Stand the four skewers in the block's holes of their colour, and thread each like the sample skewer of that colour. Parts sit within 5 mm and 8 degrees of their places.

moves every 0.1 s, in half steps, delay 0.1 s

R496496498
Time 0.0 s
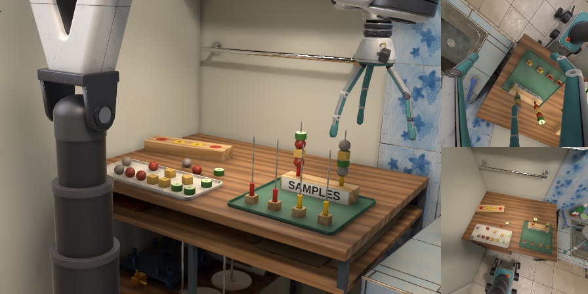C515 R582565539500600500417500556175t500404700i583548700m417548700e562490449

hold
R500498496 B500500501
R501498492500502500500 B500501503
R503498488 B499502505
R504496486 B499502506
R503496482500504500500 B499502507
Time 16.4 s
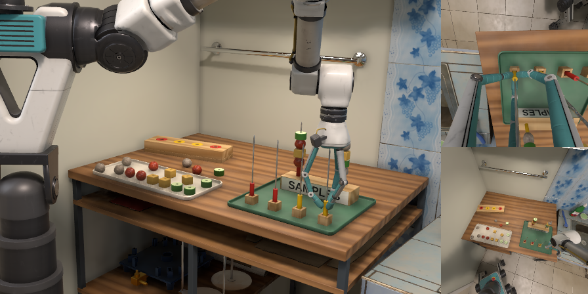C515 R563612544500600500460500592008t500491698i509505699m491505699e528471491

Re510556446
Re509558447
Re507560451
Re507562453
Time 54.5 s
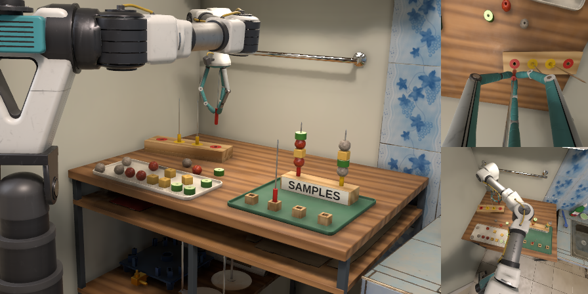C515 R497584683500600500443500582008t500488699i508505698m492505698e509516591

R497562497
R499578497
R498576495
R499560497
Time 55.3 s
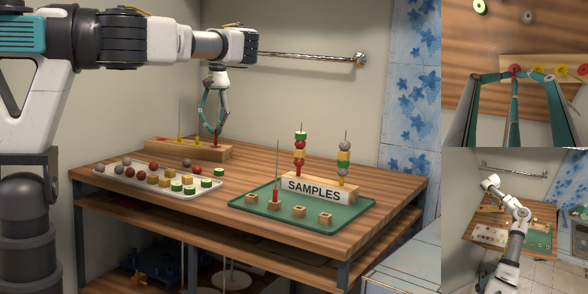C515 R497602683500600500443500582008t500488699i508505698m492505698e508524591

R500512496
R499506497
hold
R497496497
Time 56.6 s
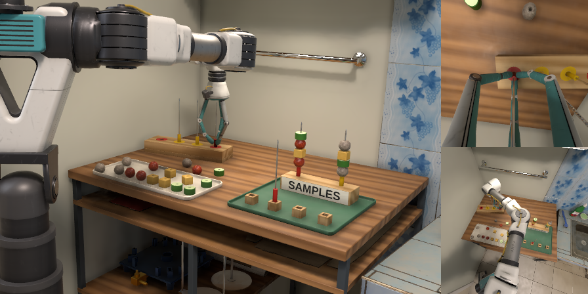C515 R497610683500600500443500582009t500488699i509506698m491505698e507527591

Rt500498500i502501500m498501500
Rt500498500i502501500m498501500
Rt500494500i506503500m494503500
Rt500493501i508504501m492504501
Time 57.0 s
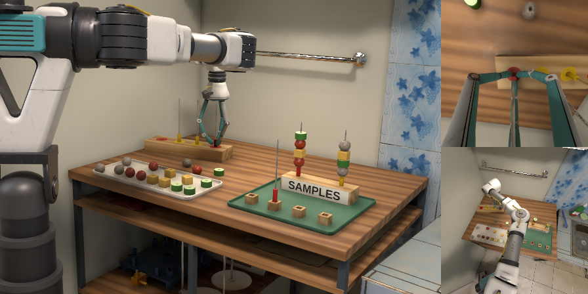C515 R497610683500600500443500582016t500484699i512507698m488507699e507527591

Rt500494501i507504501m493504501
hold
Ri502501500
Rm499501500
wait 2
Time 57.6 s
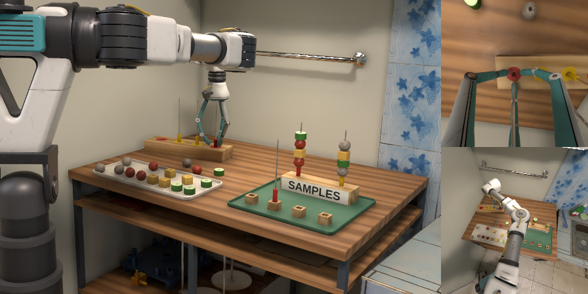C515 R497610683500600500443500582031t500478700i519511699m481511700e507527591

R499474497
R499446497
R498408499
R497380497e501452503
R496362498e498442506
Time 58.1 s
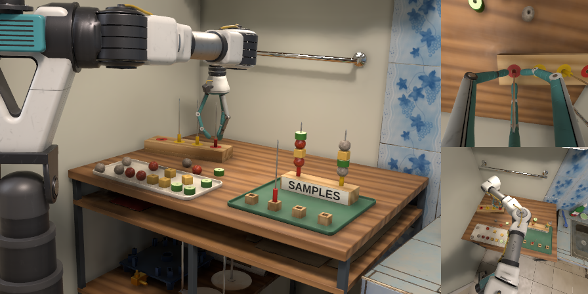C515 R497603683500600500443500582031t500478700i519511699m481511700e508524591

R498360495
R501374487
R504390474
R515406443
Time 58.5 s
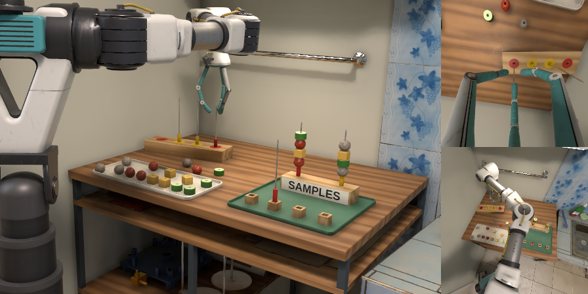C515 R497578683500600500443500582031t500478700i519511699m481511700e510513590

R527416416
R533434399500502500500e574482427
R533450395500504500500e571488423
R533464390498506499500e568496416
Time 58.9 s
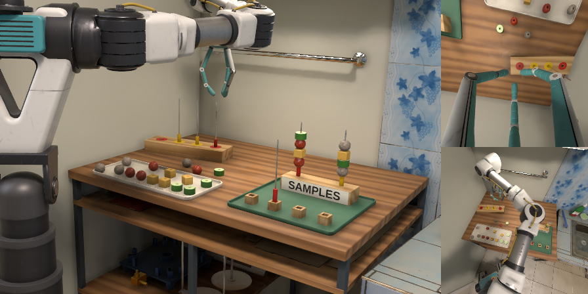C515 R501565669500600501443499582031t500478700i519511699m481511700e522510578

R537468381497506501500e568504405
R541472372497506501500e567506396
R543480366497508501500e564508388
R542490364497508501500e557512383
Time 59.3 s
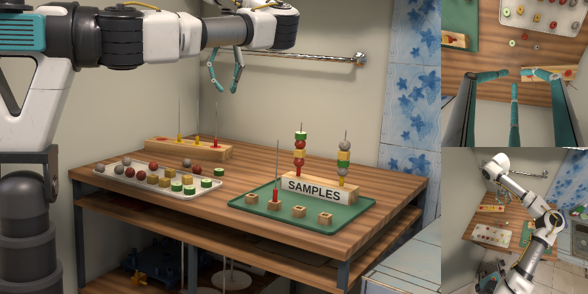C515 R508560649500600501446499584031t500478700i519511699m481511700e533510560

R543494366497508501500
R542498364497508501500
R544502364498510499500
R542508364498510499500
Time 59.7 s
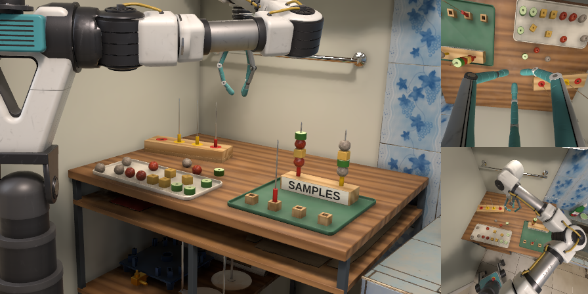C515 R516560626500600501451500587031t500478700i519511699m481511700e541513538

R544510364500510500500
R542514364499508502500e514524363
R541516365497508501500
R540522367497508501500
